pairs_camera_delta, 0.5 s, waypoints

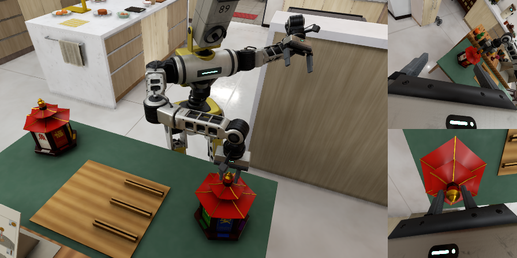R 121 169 894, -3 77 63, -97 -19 18, 40. L 432 -258 1060, -4 97 -26, -91 -14 -38, 110. Base. Camera 953, 3 -77 -63

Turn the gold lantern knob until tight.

R: position x=+0 y=+0 z=+0 rotation rx=+2.1 ry=-46.2 rz=-37.1 | base forward=+0 left=+0 turn_left=+0.0
